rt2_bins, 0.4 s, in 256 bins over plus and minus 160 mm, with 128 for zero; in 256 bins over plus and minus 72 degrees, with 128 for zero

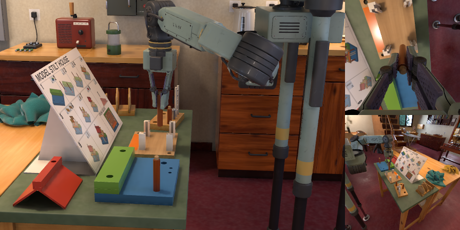R 510 52 154, 0 -1 -100, -96 27 0, 13. Base. Camera 485 1316 510, -1 -95 -30, -100 1 1

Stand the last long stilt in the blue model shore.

0 122 200 115 128 128 128 239 128 128 128
